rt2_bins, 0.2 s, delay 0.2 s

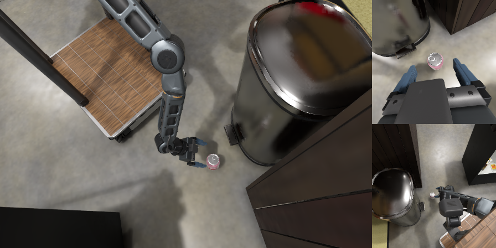R 790 -11 205, 50 45 -75, 67 -74 1, 94. Camera 993 -180 1217, -34 20 -92, 69 71 -10

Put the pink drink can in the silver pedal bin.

0 128 129 113 128 128 128 0
